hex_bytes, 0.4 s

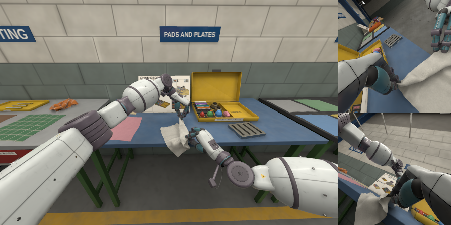R 106 398 453, -45 49 75, -23 -87 43, 0, tips 18 51 153, 29 65 156, 6 65 154. L 81 389 651, 0 100 1, -100 0 1, 0, tips 18 -53 153, 33 -59 154, 7 -63 155. Base. Camera 1301, 0 48 88, 100 0 0

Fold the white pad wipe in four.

805936775A93771865FFF80F81E7F07FA7EC7F38008008007D37ED6DF800800800FFF800800800800800800800800800800800800
